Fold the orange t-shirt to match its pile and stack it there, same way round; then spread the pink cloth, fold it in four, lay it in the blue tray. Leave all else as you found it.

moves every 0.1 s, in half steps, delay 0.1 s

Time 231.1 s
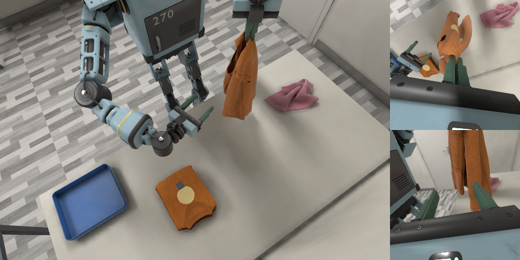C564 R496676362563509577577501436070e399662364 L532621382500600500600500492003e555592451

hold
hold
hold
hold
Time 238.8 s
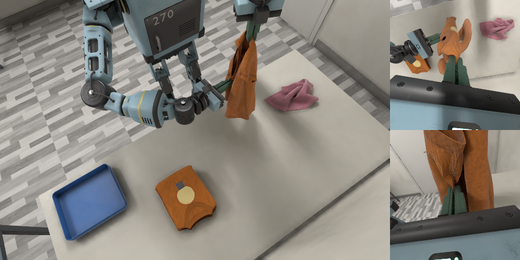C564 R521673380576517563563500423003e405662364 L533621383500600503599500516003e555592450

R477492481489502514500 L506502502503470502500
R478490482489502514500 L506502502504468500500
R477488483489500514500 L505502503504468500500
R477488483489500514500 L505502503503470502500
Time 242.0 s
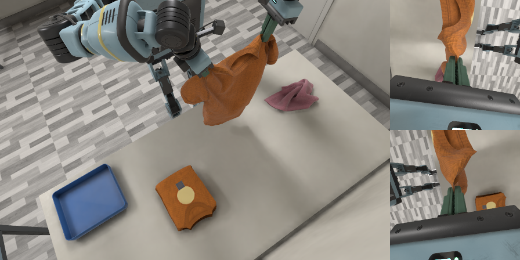C564 R498630358527595518554501416003e411599365 L543626386478597489456500590003e569591465

R501480498495500508500 L504502500499482502500
hold
L498500499
hold
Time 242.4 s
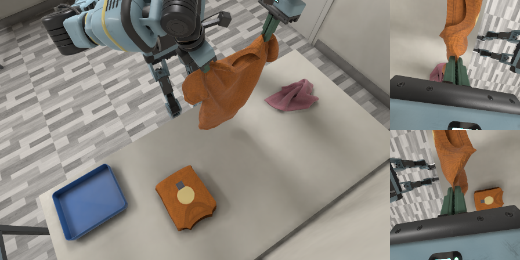C564 R499626358521597515554501416003e415595367 L544626387478596486446500584003e571591468

hold
hold
hold
E500491
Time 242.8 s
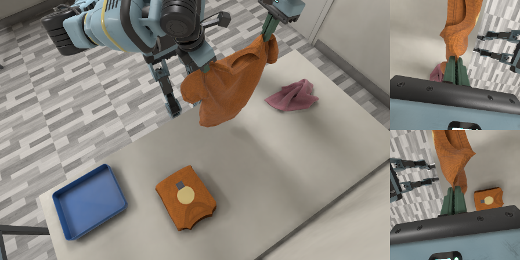C564 R499626358522597515554501416003e415595367 L543626387478597486447500584003e571591468

E500472
E500454
E500451
hold
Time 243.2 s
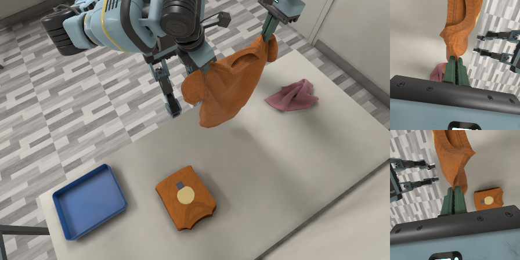C564 R499626358522597515554501416003e415595367 L543626386478597486447500585003e571591468

hold
hold
hold
hold
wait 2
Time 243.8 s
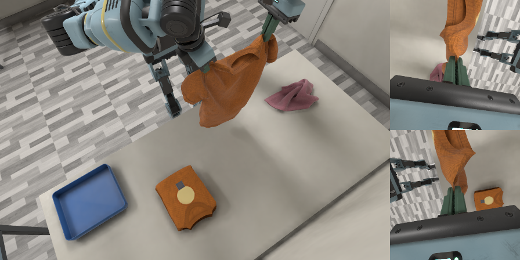C564 R499626358522597515554501416003e415595367 L543626386478597486447500585003e571591468

hold
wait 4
R495500497 L503500502
R488500493 L508500505
R486500491 L510500506
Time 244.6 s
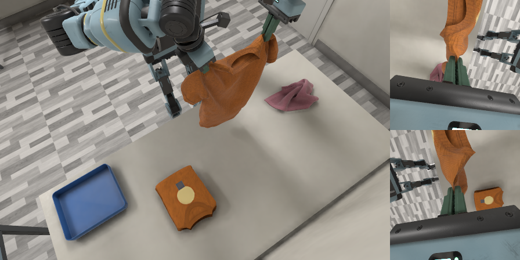C564 R498626358522597515554501416003e415595367 L544626387478597486447500585003e571591468

R486500491 L508500505
R486500491 L508498505
R486500491 L508498505
L505500503
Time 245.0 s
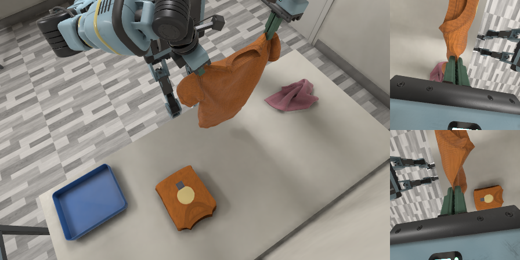C564 R495626356522596515554501416003e412596367 L546626388478596486447500585003e572591469

hold
hold
hold
hold
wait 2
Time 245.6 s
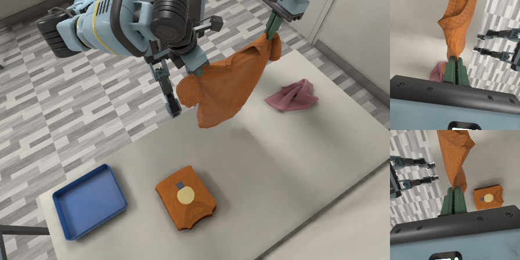C564 R494626355522597515554501416003e411596366 L546626388478597486447500585003e572591470

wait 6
R515502472488502493500e501494503 L518502476488500493500
R532506447476502485500 L535504449478500486500
R537506438473500483500 L539506439475498484500e495502492
R537506438473500483500 L537506438473498483500e496500495
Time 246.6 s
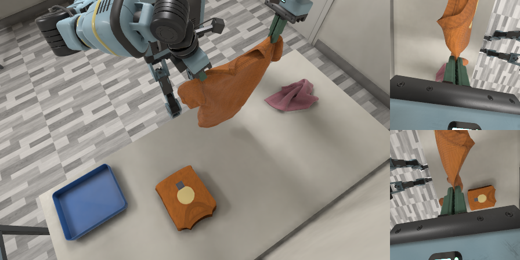C564 R497627350527596506553491416003e412596367 L550627383483596478447509584003e572592469

R536504440472500480500 L537502441471500482500e498500496
R536506440474500481500 L537506441471500482500
R536502440473502483500 L536502440471500482500
R536504440473502483500 L537504441473500483500
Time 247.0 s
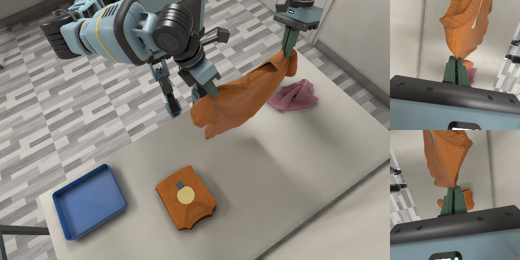C564 R505628336539591487551467420003e413597366 L558628370495591459449533580003e571592467

R536504440474500481500 L536502443473500483500
R534504439474500481500 L536502443473500483500e499510490
R532504442471500482500 L535504444473500483500e498508492
R533506445471502482500 L534504446473500483500
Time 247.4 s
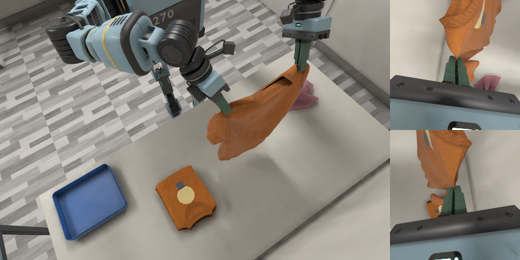C564 R513628323550581470545446429003e415601365 L566629357506581442455554571003e571595464

R534510446476502482500 L534508446475500484500
R535518444477500483500 L534518446476500485500
R535530444476500485500 L535530444476500485500
R534538443478500486500 L535538444475498487500e496530476
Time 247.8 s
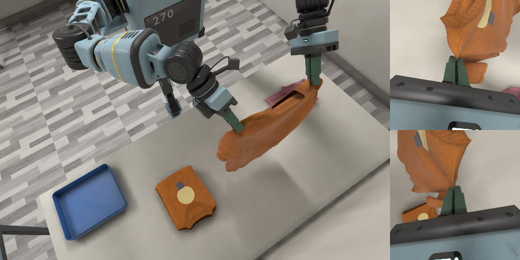C564 R520631310559567455537428441003e417605364 L574631345515567428463572559003e571600461

R535542444479500484500 L534542446477500488500e493534474
R534544446479502484500 L533542448478500486500
R530544448476502485500 L532542449476498485500
R528548456478502486500 L525548457478500486500
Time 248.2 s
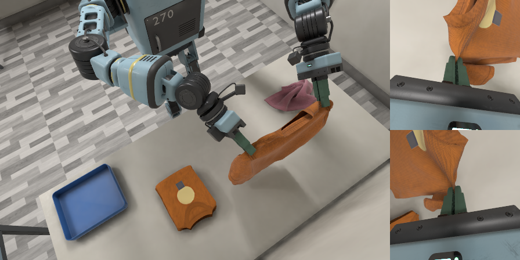C564 R528640298566552445529416454003e423614362 L582640332522552417471584546003e569608455

R512558481e511530498 L509558482490500494500
R494566510502500501500 L495568508503500502500
R479566529510500506500 L485568528508500505500
R475566539512500507500 L477568540510500506500e522510521
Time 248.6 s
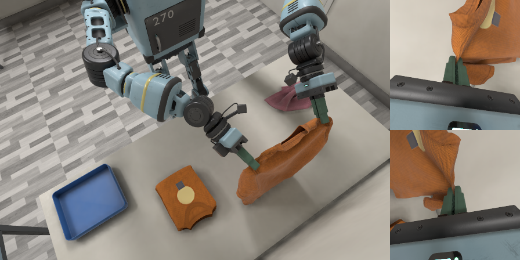C564 R531653293568544441525411461003e426621362 L584653328524545414475589539003e569616451

R470564543512500507500 L472564544512500507500
R468560546512500507500 L470560547514500509500
R469556549512500507500 L469558549514500509500
R468556551514500509500 L468558551512500507500
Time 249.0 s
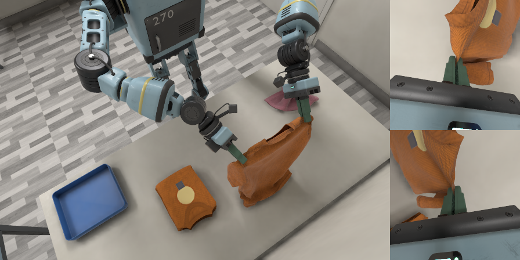C564 R525667303565553445529416454003e418625360 L579667337522553418470584546003e574619456

R468556551514500509500 L468558551512500507500
R468556551512498507500 L469556549512500507500e516508520
R468556551512498507500 L469556549512500507500e513506517
R467556548511500509500 L468556551512500507500
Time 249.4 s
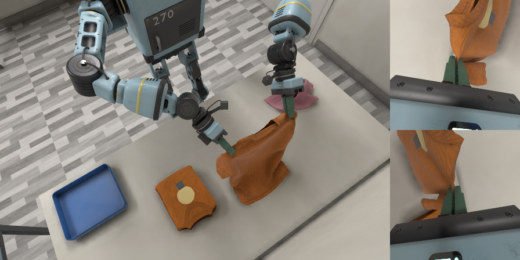C564 R518679314562561451534423447003e411628359 L572679348519561423466578553003e578621461

R469552549512500507500 L468554551512500507500
R468556551512500507500e479512499 L468556551512500507500
R468554551510500506500e479514499 L468556551510500506500
R468552551508500505500e478520500 L468554551508500505500
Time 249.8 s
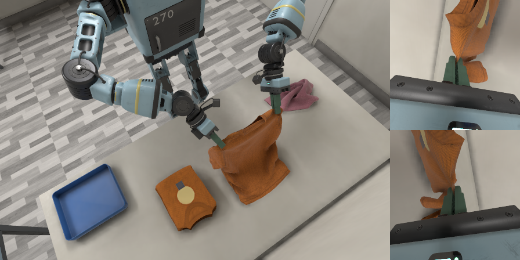C564 R511692325559568456538429440003e406632358 L565691359515568428462571559003e581625465

R466552550507500504500e478524500 L468552551508502505500
R468552551507500504500e480522502 L469552549508500505500
R468554551508500505500 L468556551508500505500
R468552551508500505500 L468552551507500504500
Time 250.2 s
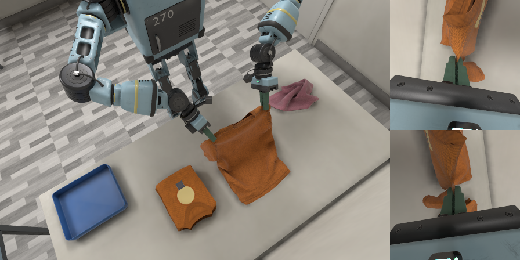C564 R504704336556573460540434436003e401637358 L558703370512573433459566564003e584631469

R468552551508500505500 L467554552508500505500
R468552551507500504500 L468554551508500505500
R468552551508500505500 L468552551508500505500e502524508
R468552551508500505500 L468552551508500505500
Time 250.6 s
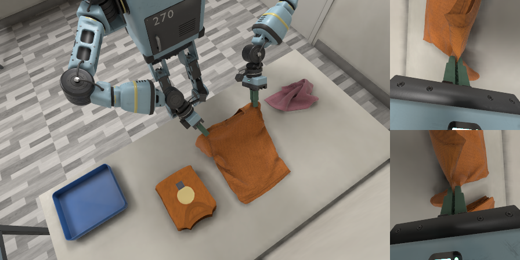C564 R497715347554577465542439433003e397643359 L550715381509577437457560567003e585638472

R466550550507500504500 L467550552508500505500
R464550553506500506500e489524507 L467550552507500504500
R466548554507500504500 L467548552507502504500
R468546553508500505500 L466548554507502504500
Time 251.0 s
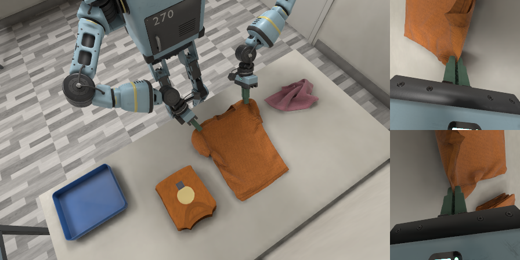C564 R489727359551580469545445430003e394649361 L543727393507581441455555570003e585645474

R466548554508500505500 L466550554507500504500
R465548551507500504500 L467548552507500504500e496532507
R464548553507500504500 L466548554508500505500
R469544549507500504500e494526510 L468544551507500504500
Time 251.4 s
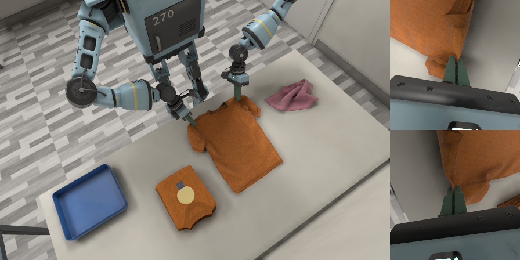C564 R482737371548584473546450427003e391657363 L536737405504583445454550573003e585652477

R481526530 L481526530
L494510510502500501500
L500502500
hold
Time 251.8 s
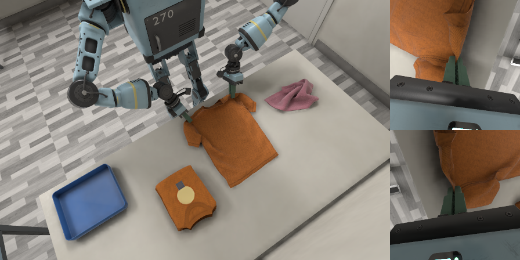C564 R478743377547585476547453425003e389660365 L531744412502585447453547574003e584657478

hold
hold
hold
E500511
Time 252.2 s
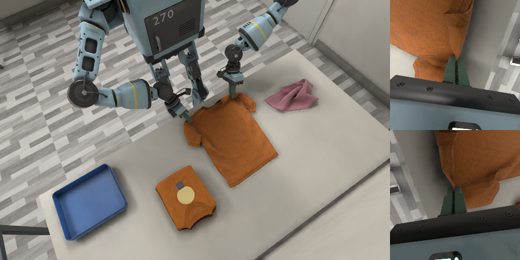C564 R478743377546585476547453425003e389660365 L531744411502585448453547575003e584657478

E500534
E500558
E500566
E500552
